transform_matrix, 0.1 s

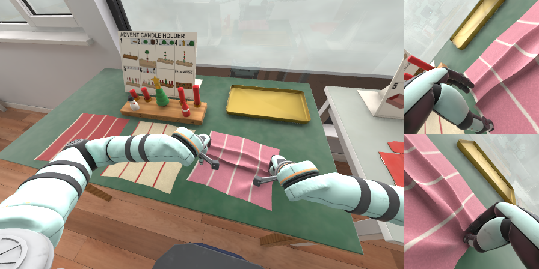R 458 -119 12, 0 0 -100, 100 -4 0, 0, tips 10 37 102, 14 46 104, 3 46 104. L 468 113 43, 0 0 -100, -100 5 0, 62, tips 13 -2 105, 18 -77 106, 4 -76 105. Base. Head 15 38. Camera 200 23 503, 59 20 -78, 25 -97 -6
right matrix: 0.045 0.999 0.000 0.458 0.999 -0.045 0.000 -0.119 0.000 0.000 -1.000 0.012; gripper: 0.000; thumb: 0.010 0.037 0.102; index: 0.014 0.046 0.104; middle: 0.003 0.046 0.104
left matrix: -0.046 -0.999 0.001 0.468 -0.999 0.046 -0.003 0.113 0.003 -0.001 -1.000 0.043; gripper: 0.062; thumb: 0.013 -0.002 0.105; index: 0.018 -0.077 0.106; middle: 0.004 -0.076 0.105
base: 0.000 0.000 0.000
head: 0.263 0.662

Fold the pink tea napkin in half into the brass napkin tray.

right matrix: 0.044 0.999 0.000 0.458 0.999 -0.044 0.001 -0.119 0.001 0.000 -1.000 0.011; thumb: 0.015 0.055 0.093; index: 0.017 0.033 0.098; middle: 0.004 0.040 0.101
left thumb: 0.013 -0.003 0.105
head: 0.265 0.662
